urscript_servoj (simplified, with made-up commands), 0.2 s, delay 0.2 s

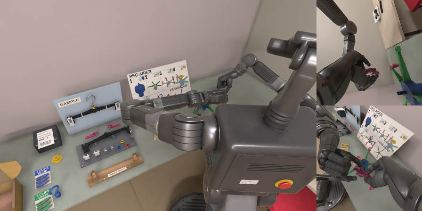R joints 67 21 -56 71 89 -85 -11, 496 -38 1020, -42 6 -91, 45 88 -16, 2, tips 16 36 124, 15 60 126, 7 45 62, -10 43 56, -22 42 51. L joints 57 44 -80 116 35 -13 -39, 454 -19 1029, 82 -42 -39, 39 91 -16, 21, tips 15 -22 124, 15 -72 126, 7 -43 74, -10 -40 66, -21 -39 59. Torso joints 370. Base. Camera -364 306 1709, 73 2 -68, 4 -100 1
right: servoj([1.1711, 0.3609, -0.9726, 1.2402, 1.5553, -1.4780, -0.1883])
right: rq_move(249)
right: set_thumb([0.016, 0.036, 0.124])
right: set_index([0.015, 0.060, 0.126])
right: set_middle([0.007, 0.045, 0.062])
right: set_ring([-0.010, 0.043, 0.056])
right: set_little([-0.022, 0.042, 0.051])
left: servoj([0.9980, 0.7671, -1.3876, 2.0314, 0.6063, -0.2187, -0.6807])
left: rq_move(200)
left: set_thumb([0.015, -0.022, 0.124])
left: set_index([0.015, -0.072, 0.126])
left: set_middle([0.007, -0.043, 0.074])
left: set_ring([-0.010, -0.040, 0.066])
left: set_little([-0.021, -0.039, 0.059])
set_torso([0.370])
set_base([0.000, 0.000, 0.0000])

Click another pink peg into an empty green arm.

right: servoj([1.1710, 0.3608, -0.9724, 1.2386, 1.5553, -1.4776, -0.1899])
right: rq_move(255)
right: set_thumb([0.017, 0.048, 0.120])
right: set_index([0.017, 0.047, 0.122])
right: set_middle([0.007, 0.046, 0.062])
right: set_little([-0.021, 0.042, 0.051])
left: servoj([1.0104, 0.7502, -1.4012, 2.0008, 0.6131, -0.2045, -0.6849])
left: rq_move(201)
left: set_thumb([0.015, -0.022, 0.125])
left: set_index([0.014, -0.072, 0.125])
set_base([0.000, 0.000, -0.0001])
